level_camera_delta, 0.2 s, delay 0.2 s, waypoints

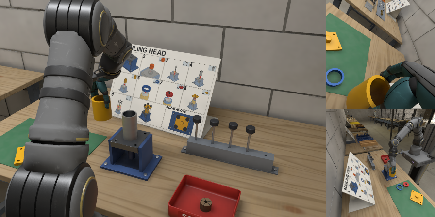R -192 425 841, 3 100 -3, -64 4 76, 51, tips 13 7 105, 20 70 106, 6 70 105. Base. Camera 605, 0 47 88, 100 0 0

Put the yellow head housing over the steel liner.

R562435452497508498486t501522497i499488499m500488498 B499500500
